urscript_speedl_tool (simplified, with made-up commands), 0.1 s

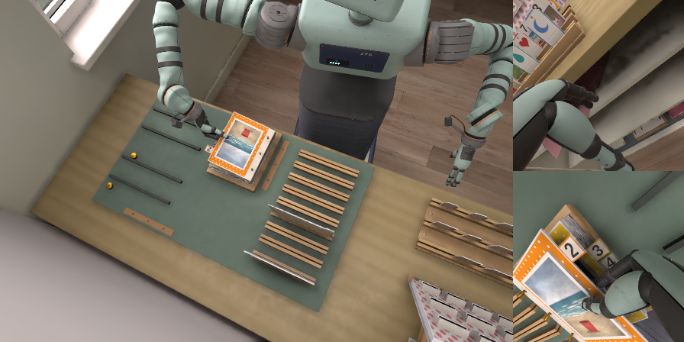R -200 977 515, 89 20 -41, -19 98 7, 2, tips 13 30 105, 18 45 106, 3 45 106. L 520 1111 430, 0 100 1, 26 -1 96, 81, tips 13 10 103, 18 -89 104, 3 -90 105. Base. Camera 1832, -10 92 37, 99 10 0

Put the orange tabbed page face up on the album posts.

right: speedl(in_tool([-0.002, 0.003, 0.006, -0.68, 0.03, 0.04]), a=5)
right: rq_move(240)
right: set_thumb([0.000, 0.000, 0.000])
right: set_index([0.001, 0.013, -0.004])
right: set_middle([0.000, 0.012, -0.003])
left: speedl(in_tool([0.000, 0.000, 0.000, 0.00, 0.00, 0.00]), a=5)
left: rq_move(0)
left: set_thumb([0.000, 0.000, 0.000])
left: set_index([0.000, 0.000, 0.000])
left: set_middle([0.000, 0.000, 0.000])
set_base([0.000, 0.000, 0.00])
